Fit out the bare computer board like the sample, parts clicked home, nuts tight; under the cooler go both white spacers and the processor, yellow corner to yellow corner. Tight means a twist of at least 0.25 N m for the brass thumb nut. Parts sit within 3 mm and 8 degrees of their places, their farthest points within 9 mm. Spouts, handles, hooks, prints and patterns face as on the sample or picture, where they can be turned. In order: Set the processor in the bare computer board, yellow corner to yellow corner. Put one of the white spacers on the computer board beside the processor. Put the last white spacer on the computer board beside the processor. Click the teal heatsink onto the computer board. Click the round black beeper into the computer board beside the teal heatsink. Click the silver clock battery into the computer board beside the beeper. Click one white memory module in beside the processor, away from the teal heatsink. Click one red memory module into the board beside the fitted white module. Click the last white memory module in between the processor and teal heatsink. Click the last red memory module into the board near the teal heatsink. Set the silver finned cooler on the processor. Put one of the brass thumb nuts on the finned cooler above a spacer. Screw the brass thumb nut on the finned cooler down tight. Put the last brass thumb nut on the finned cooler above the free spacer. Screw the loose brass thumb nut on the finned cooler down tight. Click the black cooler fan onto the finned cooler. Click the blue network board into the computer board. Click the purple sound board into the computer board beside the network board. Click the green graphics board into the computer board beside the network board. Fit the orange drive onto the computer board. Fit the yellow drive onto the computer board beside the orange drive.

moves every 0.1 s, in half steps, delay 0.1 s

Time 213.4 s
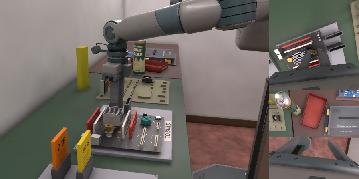C519 R563536660500600500527500596128e622482719 L489589454501600500534500594027e562500416

L504500500500486500500
L504498500500456500500
L504498500500422500500
L502498501500394500500
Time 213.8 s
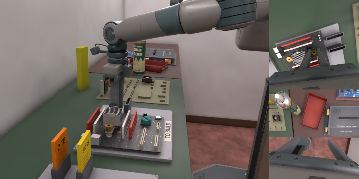C519 R563536660500600500527500596128e622482719 L490589454501600500520500598027e562500415

L502498501500376500500
L502498501500368500500
L502498501500366500500e494496504
L502498501500366500500
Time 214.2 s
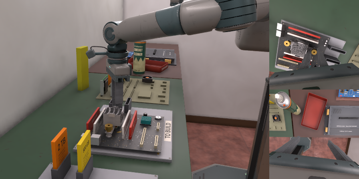C519 R563536660500600500527500596128e622482719 L490589454501600500450500587027e563500415

L502496501500364500500
L502496501500364500500
L504498502500364500500
L504498502500366500500
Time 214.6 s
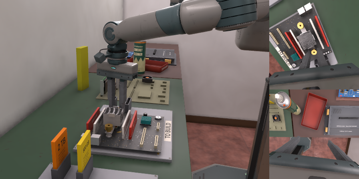C519 R563536660500600500527500596128e622482719 L490589454500600501403500524027e563500415

L502498501500366500500e494498504
L502498501500364500500
L502498501500364500500
L502498501500364500500
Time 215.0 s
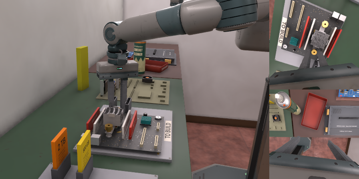C519 R563536660500600500527500596128e622482719 L490589454500600501415501447027e563500415

L503498499498364499500
L503496499498364499500
L502496501499366502500e494498504
L502498501499366502500
